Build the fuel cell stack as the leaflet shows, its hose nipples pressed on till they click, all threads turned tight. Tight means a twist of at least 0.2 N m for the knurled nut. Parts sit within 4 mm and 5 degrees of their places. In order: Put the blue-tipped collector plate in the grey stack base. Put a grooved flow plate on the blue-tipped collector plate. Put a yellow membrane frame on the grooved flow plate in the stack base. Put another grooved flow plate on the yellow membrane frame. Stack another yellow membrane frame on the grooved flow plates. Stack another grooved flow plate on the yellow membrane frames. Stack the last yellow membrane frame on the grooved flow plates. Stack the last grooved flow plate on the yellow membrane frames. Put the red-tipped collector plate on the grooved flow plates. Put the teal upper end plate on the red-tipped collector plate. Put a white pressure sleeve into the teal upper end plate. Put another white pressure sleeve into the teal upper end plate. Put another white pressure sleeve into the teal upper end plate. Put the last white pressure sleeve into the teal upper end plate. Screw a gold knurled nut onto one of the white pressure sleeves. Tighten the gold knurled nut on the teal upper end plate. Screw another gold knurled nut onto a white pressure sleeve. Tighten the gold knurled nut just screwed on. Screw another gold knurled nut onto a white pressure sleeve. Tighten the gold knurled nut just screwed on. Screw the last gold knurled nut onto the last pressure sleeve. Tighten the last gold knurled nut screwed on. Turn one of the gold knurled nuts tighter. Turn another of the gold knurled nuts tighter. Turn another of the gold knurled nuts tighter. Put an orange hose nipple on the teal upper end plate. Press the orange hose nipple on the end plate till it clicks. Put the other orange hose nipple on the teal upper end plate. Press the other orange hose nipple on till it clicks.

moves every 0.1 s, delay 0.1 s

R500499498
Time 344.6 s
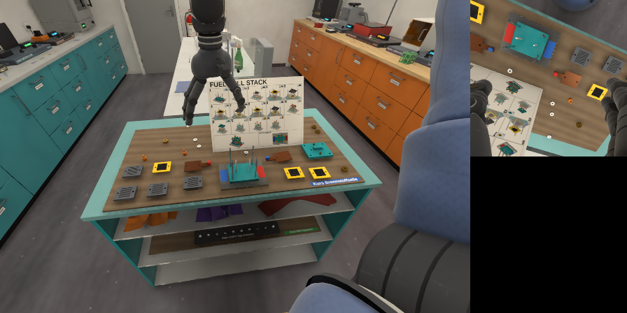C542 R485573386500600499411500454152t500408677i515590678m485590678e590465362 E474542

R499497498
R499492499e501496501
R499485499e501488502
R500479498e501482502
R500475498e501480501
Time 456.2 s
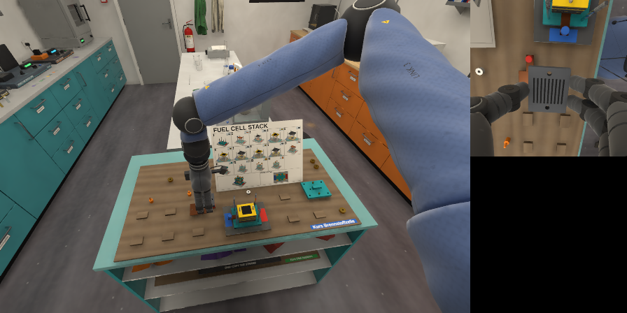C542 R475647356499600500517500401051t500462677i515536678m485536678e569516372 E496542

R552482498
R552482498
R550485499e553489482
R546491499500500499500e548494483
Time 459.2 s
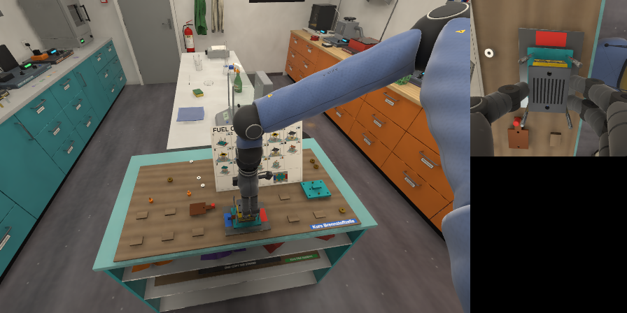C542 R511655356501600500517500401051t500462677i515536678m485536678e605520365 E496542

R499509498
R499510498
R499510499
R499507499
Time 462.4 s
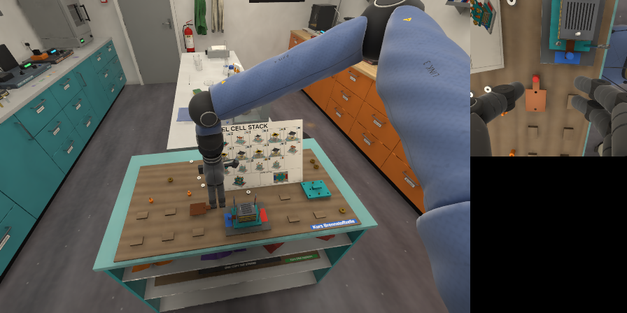C542 R481649363501600499517499401068t500454677i515544678m485544678e577516371 E496542

R461528507501499501500
R471530506
R483529504
R493523501
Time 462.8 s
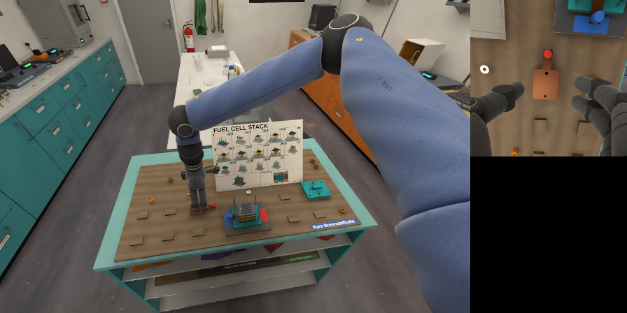C542 R465661366501600500518499402068t500454677i515545678m485544678e561526374 E496542

R498516499
R499508499
hold
hold
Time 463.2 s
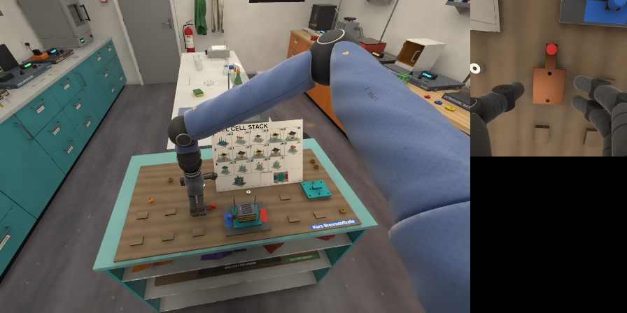C542 R463668366500600500518500402068t500454677i515545678m485544678e558532375 E496542

hold
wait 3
R500499499
hold
hold
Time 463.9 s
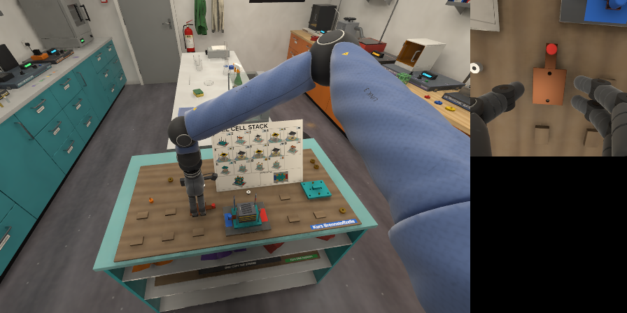C542 R463668366500600500518500402068t500454677i515545678m485544678e558532375 E496542

hold
R499505498499501500500
R498511498e497507501
R499515498500501500500e495510501
R498515499
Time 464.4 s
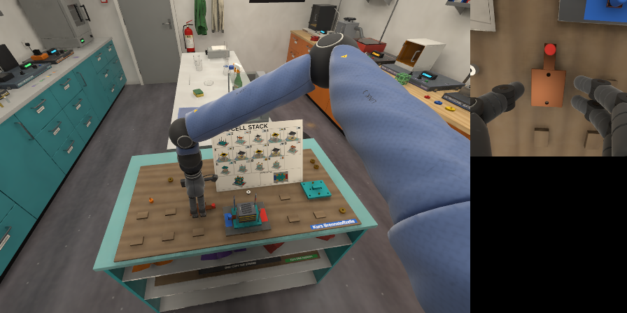C542 R463671366500600499517499401068t500454677i515545678m485544678e558534375 E496542

R499513499
R500510499
R500505499
hold
